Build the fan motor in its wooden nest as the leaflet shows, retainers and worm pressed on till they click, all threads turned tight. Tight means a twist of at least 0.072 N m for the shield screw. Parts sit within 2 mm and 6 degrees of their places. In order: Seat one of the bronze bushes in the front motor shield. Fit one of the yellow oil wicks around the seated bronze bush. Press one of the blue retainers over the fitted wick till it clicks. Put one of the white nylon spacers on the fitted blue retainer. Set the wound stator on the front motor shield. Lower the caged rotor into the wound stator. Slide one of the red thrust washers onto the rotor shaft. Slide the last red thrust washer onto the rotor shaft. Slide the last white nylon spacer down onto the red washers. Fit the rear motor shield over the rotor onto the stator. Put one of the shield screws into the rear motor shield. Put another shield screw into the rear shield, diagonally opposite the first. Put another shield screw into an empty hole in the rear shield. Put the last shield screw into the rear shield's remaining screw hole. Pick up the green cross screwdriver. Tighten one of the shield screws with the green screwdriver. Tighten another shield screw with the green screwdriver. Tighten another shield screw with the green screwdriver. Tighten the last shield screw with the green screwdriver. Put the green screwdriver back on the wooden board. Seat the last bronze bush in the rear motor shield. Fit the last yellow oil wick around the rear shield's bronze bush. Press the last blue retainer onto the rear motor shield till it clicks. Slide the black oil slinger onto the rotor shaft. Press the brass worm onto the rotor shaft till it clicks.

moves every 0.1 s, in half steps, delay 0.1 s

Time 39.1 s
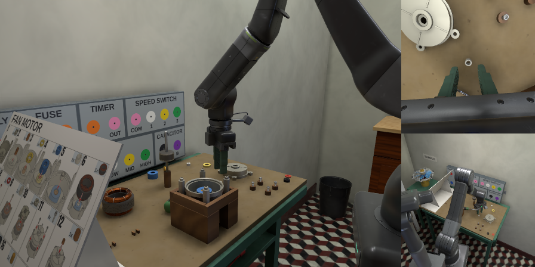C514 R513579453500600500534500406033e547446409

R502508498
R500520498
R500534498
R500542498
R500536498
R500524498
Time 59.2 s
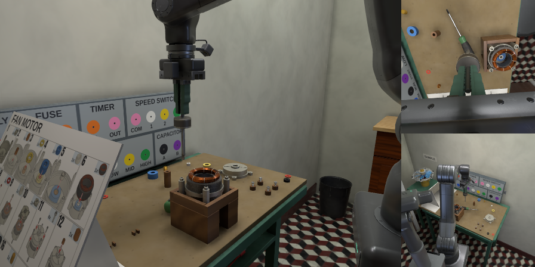C514 R488528421499600500575500434008e562430381

R532488440
R532494440
R537496436
R531496446
R521496464
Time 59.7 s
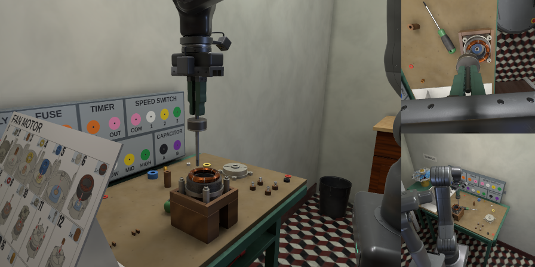C514 R497526403500600500575500434008e574425373

R510498483
hold
hold
hold
hold
hold
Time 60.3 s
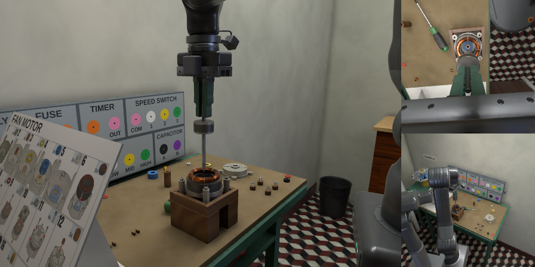C514 R500526398500600500575500434008e577424372

R502496500
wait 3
R500512500
R500530500
R500542498
R502542498
R502532500
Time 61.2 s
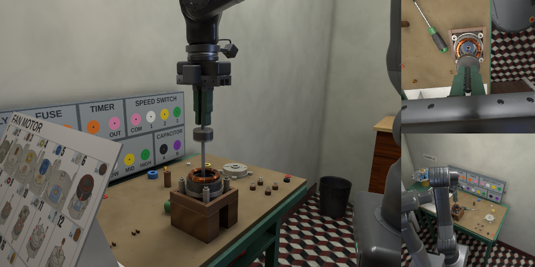C514 R500532398500600500575500434008e574425372

R504520501
R502508500
hold
hold
hold
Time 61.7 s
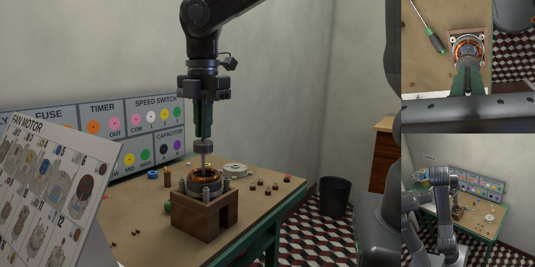C514 R500538398500600500575500434008e571426372

R502510500
R502526500
R502538498
R502544498
R502548500
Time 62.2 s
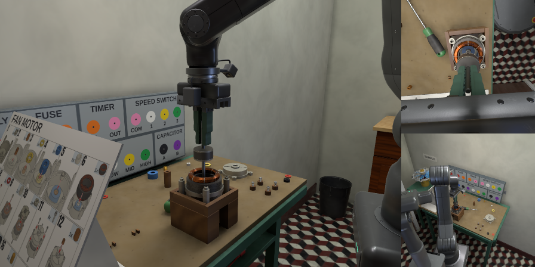C514 R500543398500600500575500434008e568427373

R502548500
R502546498
R502540498
R502530500
R502518500
